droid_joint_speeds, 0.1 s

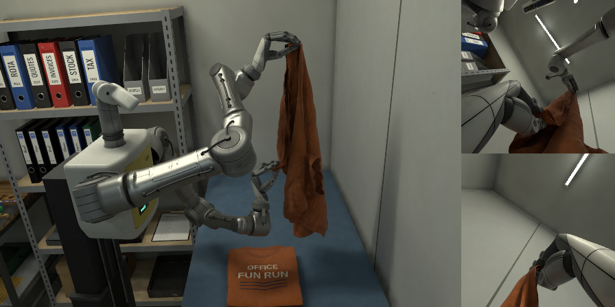R joints 105 15 -47 95 155 81 -112, 617 220 910, 98 17 8, -8 -2 100, 0, tips 17 41 135, 25 54 136, 6 53 136, -11 52 132. L joints 16 15 -37 110 46 83 -52, 550 200 491, 71 30 64, 71 -30 -64, 0, tips 17 -42 135, 27 -53 135, 7 -52 135, -11 -52 132. Torso joints 861. Base. Camera 607 -1035 1077, -16 90 -40, 99 15 -7

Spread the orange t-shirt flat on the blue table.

[-0.02, 0.03, 0.00, 0.03, 0.01, -0.01, 0.00, 1.00, 0.000, 0.000, 0.000, 0.000, 0.000, 0.000, 0.000, 0.000, 0.000, 0.000, 0.000, 0.000, 0.00, 0.06, 0.03, 0.02, 0.03, -0.05, 0.01, 1.00, 0.000, 0.000, 0.000, 0.000, 0.000, 0.000, 0.000, 0.000, 0.000, 0.000, 0.000, 0.000, 0.000, 0.000, 0.000, 0.00]
